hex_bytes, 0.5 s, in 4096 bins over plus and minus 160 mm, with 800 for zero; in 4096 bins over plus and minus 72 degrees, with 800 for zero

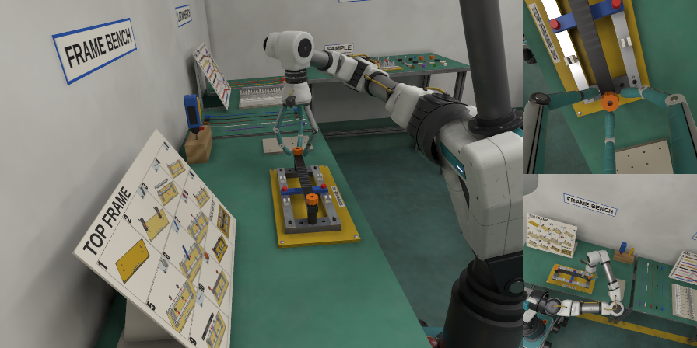R 78 427 963, 0 100 0, -70 0 71, 39, tips 0 -26 200, 22 13 199, -22 13 199. Base. Camera 510, -3 46 89, 100 7 0

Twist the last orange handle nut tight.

7F88038007FD7F523DC71800800800800800800800800800800800800
